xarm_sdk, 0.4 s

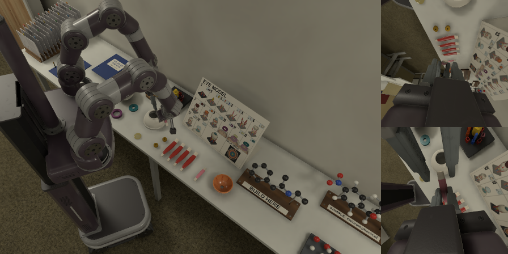R 399 18 210, -3 50 -87, 100 9 1, 16. L 393 67 244, 4 -45 -89, 100 9 -1, 36. Base. Camera 162 -811 1275, 25 55 -80, 93 -37 4
right.set_servo_cartesian([399.0, 18.0, 210.0, 179.3, -30.1, 95.3])
right.set_gripper_position(148)
left.set_servo_cartesian([392.6, 66.9, 243.7, -179.7, 26.7, 95.5])
left.set_gripper_position(326)
base.move(0.0, 0.0, 0.0)

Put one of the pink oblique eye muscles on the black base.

right.set_servo_cartesian([399.3, 17.9, 209.9, 179.4, -30.1, 95.3])
right.set_gripper_position(95)
left.set_servo_cartesian([396.0, 56.0, 223.0, -179.8, 26.6, 96.0])
left.set_gripper_position(91)
base.move(0.0, -0.1, 0.0)
